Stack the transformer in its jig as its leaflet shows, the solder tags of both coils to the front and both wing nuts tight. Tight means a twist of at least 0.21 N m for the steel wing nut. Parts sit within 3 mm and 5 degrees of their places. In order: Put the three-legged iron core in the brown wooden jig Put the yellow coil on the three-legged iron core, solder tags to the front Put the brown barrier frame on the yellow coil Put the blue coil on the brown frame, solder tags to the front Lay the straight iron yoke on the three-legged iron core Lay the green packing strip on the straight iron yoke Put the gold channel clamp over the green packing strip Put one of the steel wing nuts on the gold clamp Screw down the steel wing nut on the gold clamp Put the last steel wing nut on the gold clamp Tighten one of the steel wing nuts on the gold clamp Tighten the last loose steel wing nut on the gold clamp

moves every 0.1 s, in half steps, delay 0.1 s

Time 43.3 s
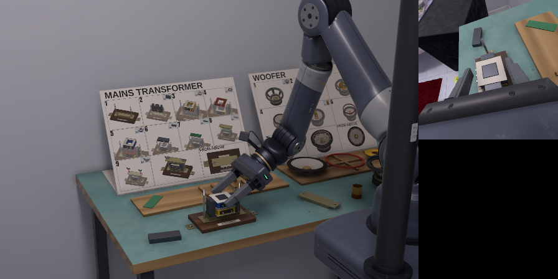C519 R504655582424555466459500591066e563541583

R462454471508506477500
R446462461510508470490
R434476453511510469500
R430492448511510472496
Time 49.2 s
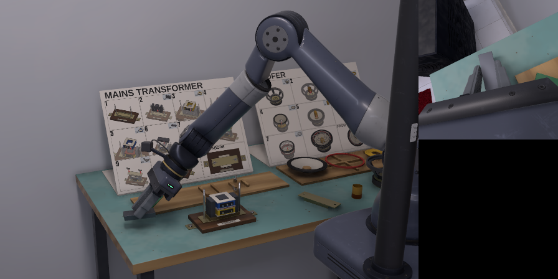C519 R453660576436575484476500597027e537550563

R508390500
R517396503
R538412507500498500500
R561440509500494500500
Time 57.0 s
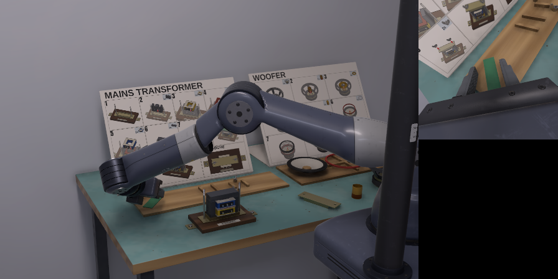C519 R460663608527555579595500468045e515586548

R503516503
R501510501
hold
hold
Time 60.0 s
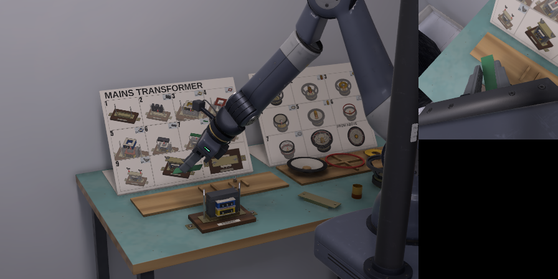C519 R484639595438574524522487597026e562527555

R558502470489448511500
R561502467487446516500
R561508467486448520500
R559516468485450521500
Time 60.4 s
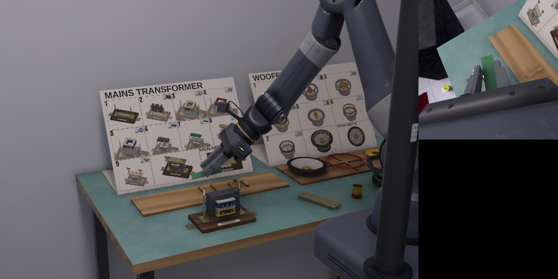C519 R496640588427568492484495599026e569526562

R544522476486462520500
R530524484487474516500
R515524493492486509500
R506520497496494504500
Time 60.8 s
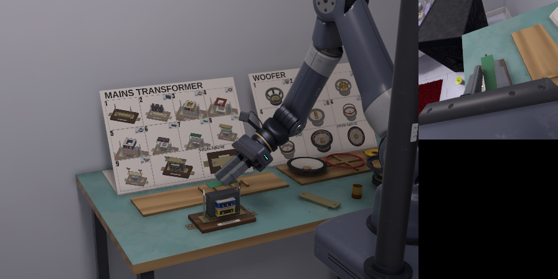C519 R505644583424556467460500592026e569533575

R501512499
hold
hold
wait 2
R501502499500502500500
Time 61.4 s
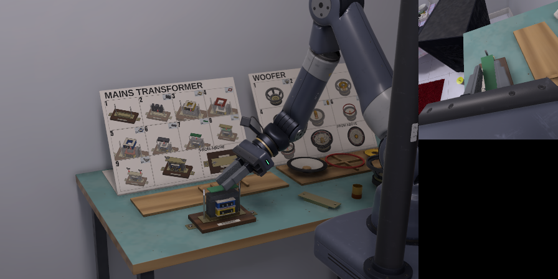C519 R505646583424555465459501591026e568536579

R500504500
R500506500
R500506500
R501506499
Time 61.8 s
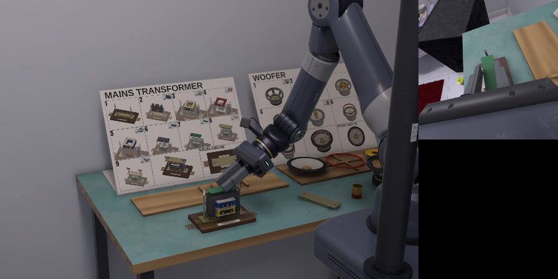C519 R504647583424555466459501591026e567536580

R501506499
R503508500
R503506500
hold
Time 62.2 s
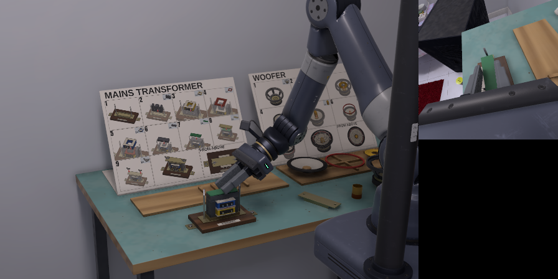C519 R504649583424555466459501591026e566537581

hold
R501498499
hold
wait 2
R503500500500500500515
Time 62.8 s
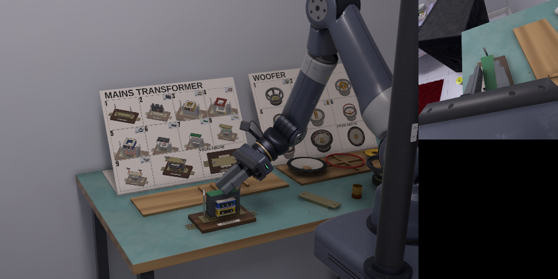C519 R504649583424555466460501591026e566537580

R503500500500500500510
hold
R500498500
R500496500
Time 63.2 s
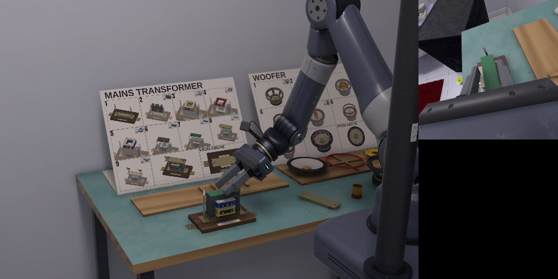C519 R505649583424555466460501591036e566537581

R503492500
R511488503499504501500
R526486508500512500500
R545488517500524500500
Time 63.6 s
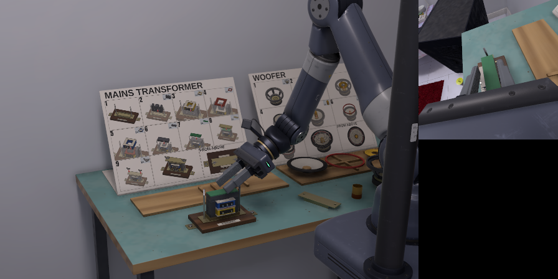C519 R506648584423554467462501592036e568537580

R570494526500536500500
R591504533501544499504
R605512539501550496500
R611518539500554494506
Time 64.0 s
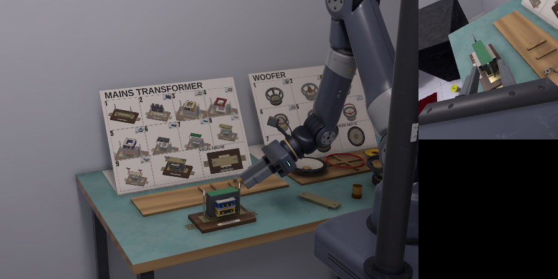C519 R522647590417555491489501599040e577532580

R614520539499556496500
R615520537500556497504
R616520539501556496500
R613520536500554494504
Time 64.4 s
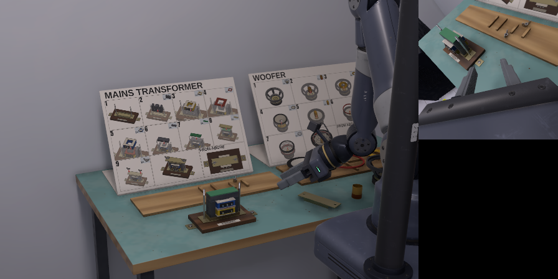C519 R547651598422557525531501595048e590533586

R609524534499552496500
R595526529499544496500
R577532522500536497500
R551532514499524499500
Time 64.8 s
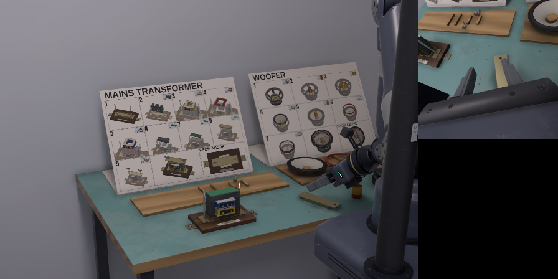C519 R569657605437560550562500578052e605538593

R526528508499512499500
R509520503
hold
hold
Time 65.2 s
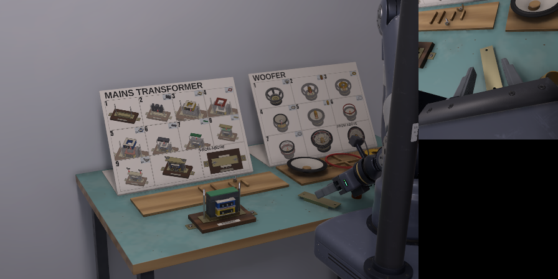C519 R574662607442561554568500573052e611546601

hold
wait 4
R499500499
hold
hold
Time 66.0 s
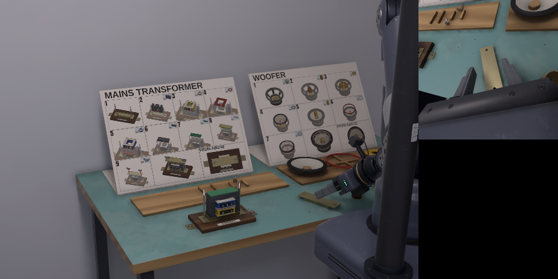C519 R573662606442561554568500573052e611546601

hold
R497502503
R492506509
R487514513
R485520516501502501500
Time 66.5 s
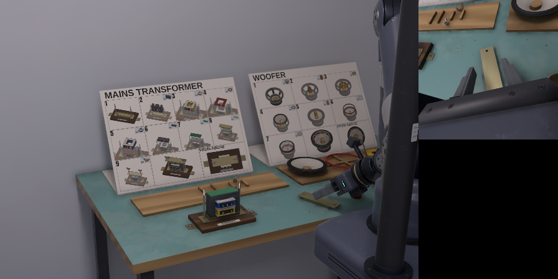C519 R572663608442561554568500573052e609547602

R489522511
R494520506
R499514501
R500512500
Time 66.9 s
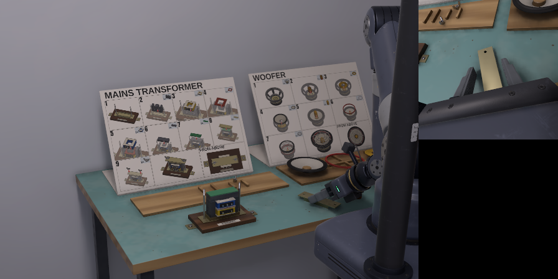C519 R570668610442560555569500573052e605553606

hold
hold
R501500499501500499471
hold
hold
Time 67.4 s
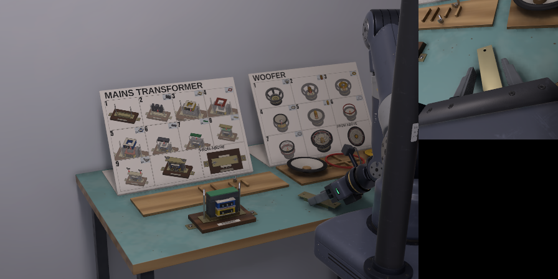C519 R570669610442560555569500573052e605555608

hold
hold
hold
hold
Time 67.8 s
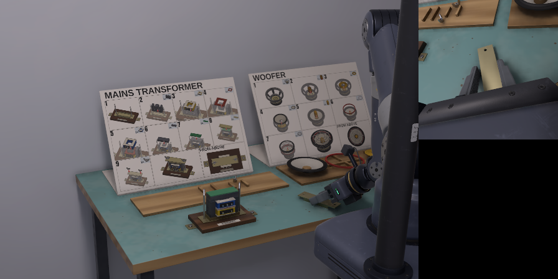C519 R570669610442560555569500573034e605555608

hold
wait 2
R500496500
R499488501500498500500
R494470500499494501500
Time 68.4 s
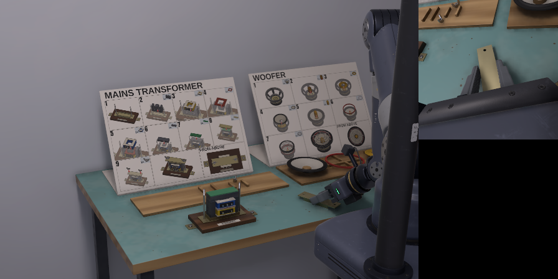C519 R570668610442560555569500573033e605554608

R490454496499488501500
R480436492500478503500
R470422488500470503500
R455420481500464500500
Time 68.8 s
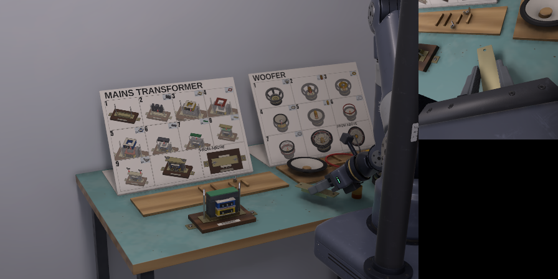C519 R567659609436559549561501579033e605541597

R438426472501458499500
R422438468501456499500
R409450464499454499500
R398468459499454499500
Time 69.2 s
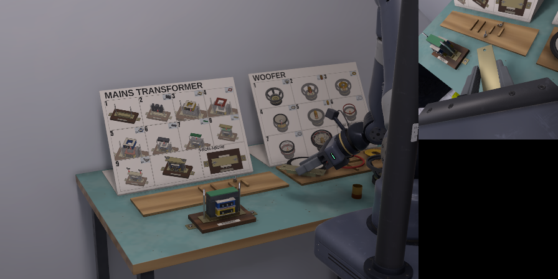C519 R554644604425560528535500594033e599525574

R394482457500454500500
R386490456500452503500
R386496453499452501500
R391504454499454501500
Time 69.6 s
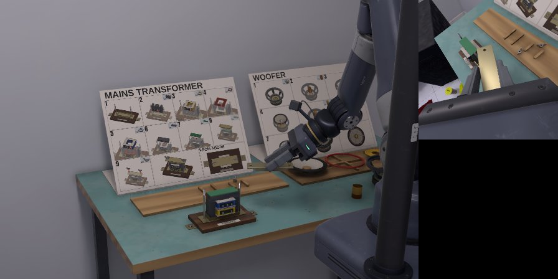C519 R531639595421561501501500600033e588523568

R398508456499454501500
R415516461499460501500
R437522469499470501500
R462524479499480501500
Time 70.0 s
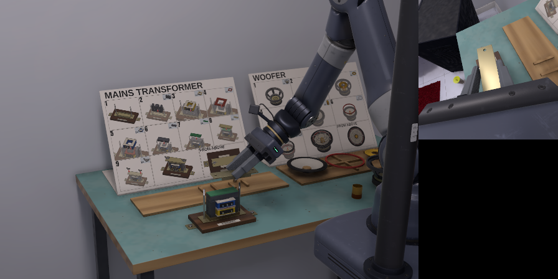C519 R510641586425561475469501595033e575528571

R482520490499488501500
R496510496
hold
R501500499
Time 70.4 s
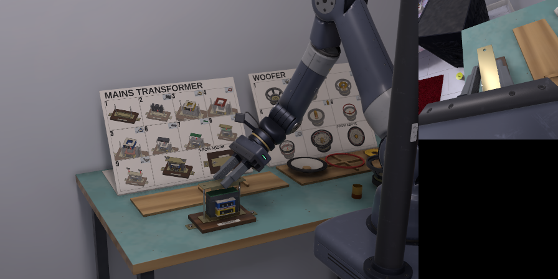C519 R504645583428561466459502591033e569533575

hold
hold
R503500500501500501500
R504502499503500503500
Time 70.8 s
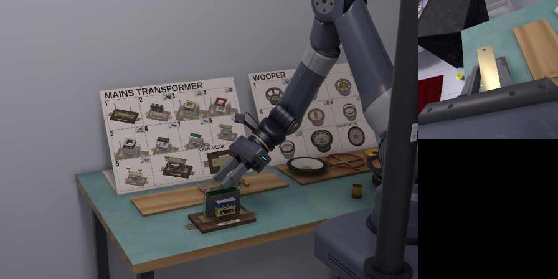C519 R504645583428561467459502591033e568533575

R504504499
R503506500
R501508501
R501508499
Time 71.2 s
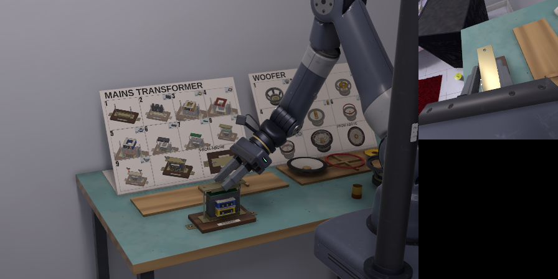C519 R504646583427560467459500591033e568533576

R501508499
R503508500
R503506500
R503506500
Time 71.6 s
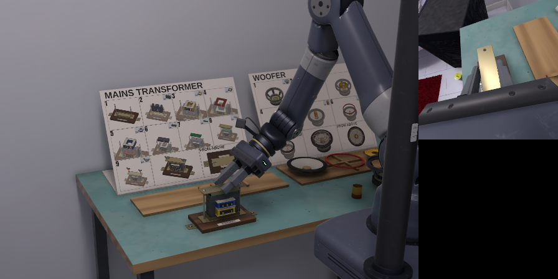C519 R504649583427560467459500591033e567535577

R503508500
R503508500
hold
hold
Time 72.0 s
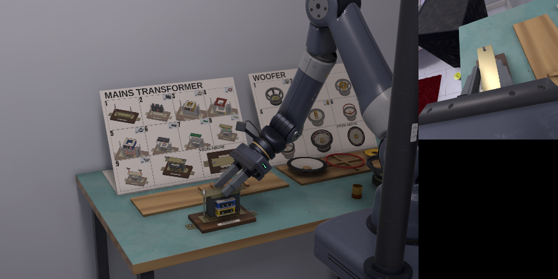C519 R504650583427560467459500591033e566536578

hold
R501500499500500500514
R501500499500500500510
hold
R503498500
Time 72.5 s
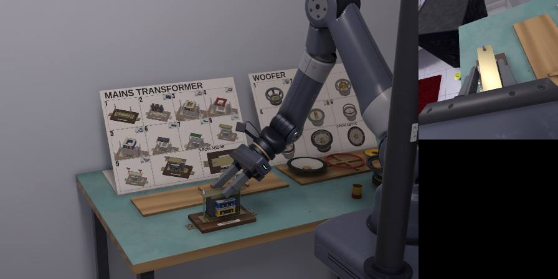C519 R504651583427560467459500591044e566536578

R503494500
R503488500
R503480503500498497500
R506474511503496491500
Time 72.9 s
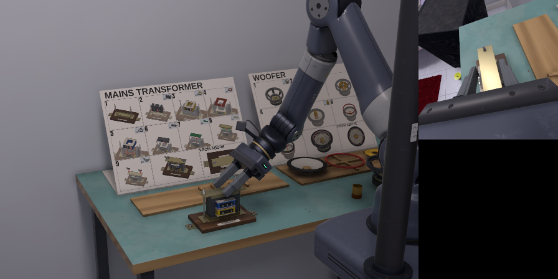C519 R504650583427560467459500591043e566536578

R509474525508492483500
R513480541512488473500
R520490556518486464503
R525500572524484459500
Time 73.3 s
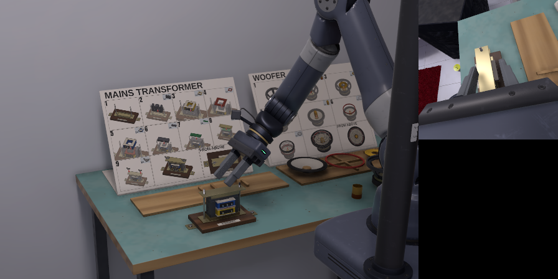C519 R506645588438571467454501589043e570531573

R528506583528484454494
R529512590532484453500
R531518589534484454493
R529530585534484454500
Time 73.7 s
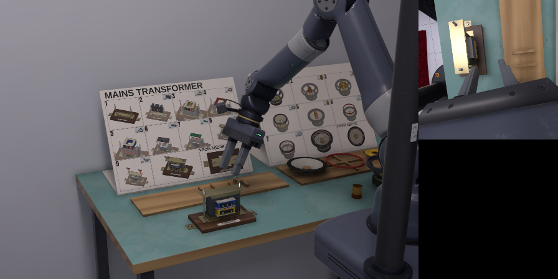C519 R511646606468592477443501582041e568532573

R522540566529488462500
R516550544524490473500
R510546521515492484500
R504536507508496491500
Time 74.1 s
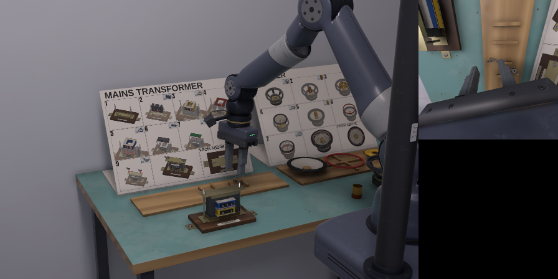C519 R516654621496600496436501577039e561538577

R503520500503500497503
hold
R503502497500500500496
hold
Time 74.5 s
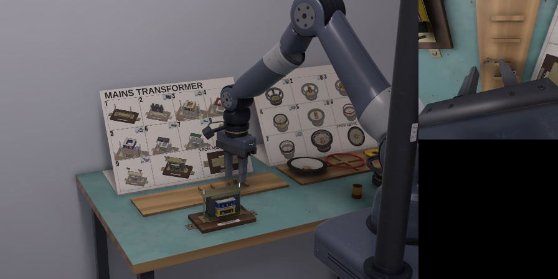C519 R516660622500600500435500576042e558541579

hold
hold
R503498500
hold
hold
R501498499
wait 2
R504498499
hold
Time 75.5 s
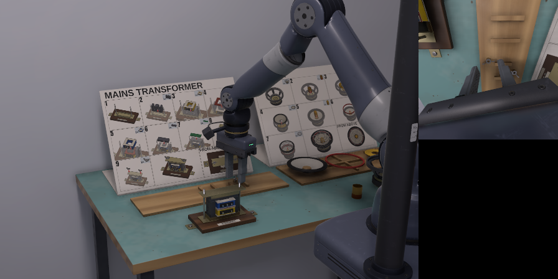C519 R516660622500600500435500576038e558541579

hold
hold
R500504500
R500514500
R503522500
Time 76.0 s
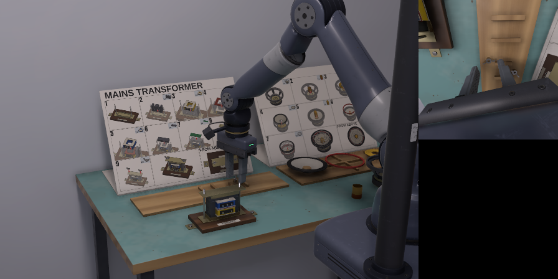C519 R517660622500600500435500576038e558541579

R503526500
R503522500
R500514500
R500506500
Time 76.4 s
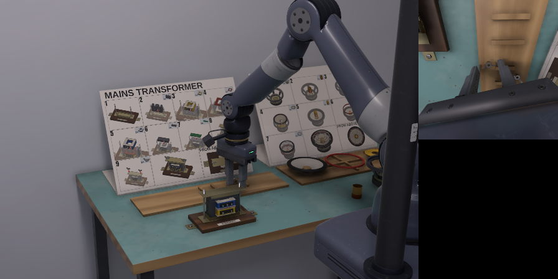C519 R517665622500600500435501576038e556544581

hold
hold
R504498499501498501479
hold
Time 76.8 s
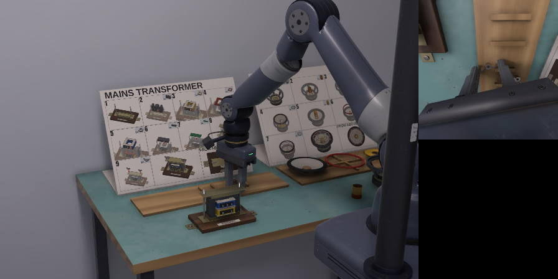C519 R516666622500600500435500576038e556545581

R503498500500500500500
hold
hold
hold
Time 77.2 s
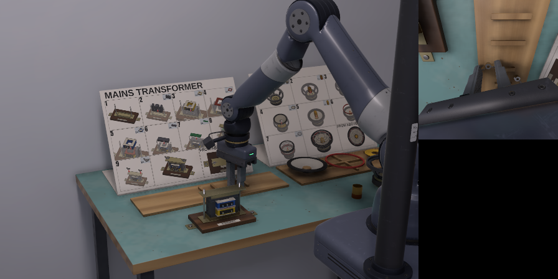C519 R517666622500600500434500575027e556545581

R501494499
R501486499500498500500
R500474494500490500500
R496464490500478500500
R490462479500458500500
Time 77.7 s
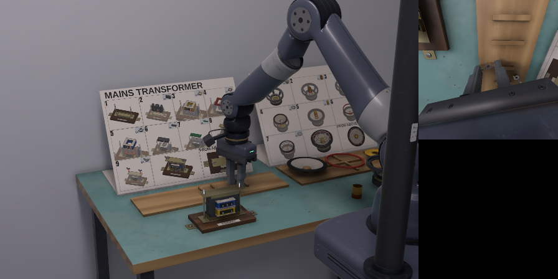C519 R516664622500600500432500573027e557543580

R487464470500436500500
R483468461500416500500
R480474455500404500500
R478478454500400500500
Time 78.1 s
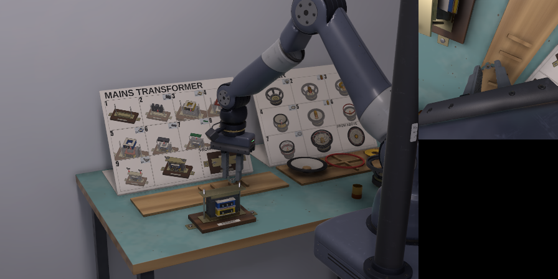C519 R513656616500600500406500535027e558538574

R478478454500400500500
R478478454500398500500
R480478455500398500500
R480480455500398500500
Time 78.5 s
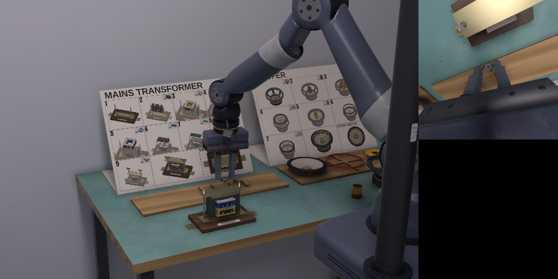C519 R508651606500600500408500460027e557535568

R478478454500396500500
R478478454500400500500
R478478454500398500500
R480480455501398499500
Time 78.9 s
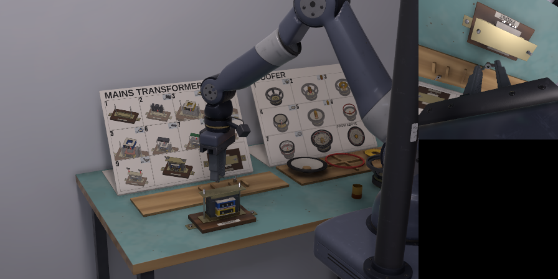C519 R503647595500600499463499407027e557533561

R480478455500398500500
R480480455500400500500
R480482455500404500500
R483488463500418500500
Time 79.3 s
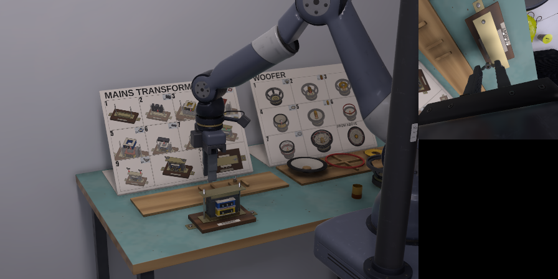C519 R498643585501600500539499408027e556531556

R487494470500432500500
R493500482500458500500
R497504489500476500500
R501502496500490500500
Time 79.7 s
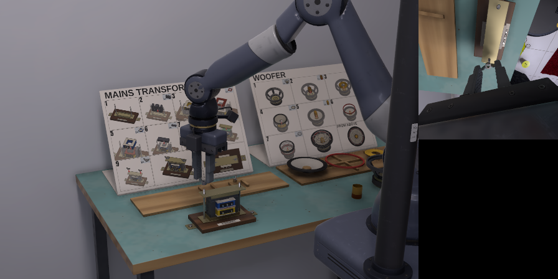C519 R495642579501600500578499437027e555531553

R501500499
hold
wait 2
R506502503499500501500
R510504504497500503500
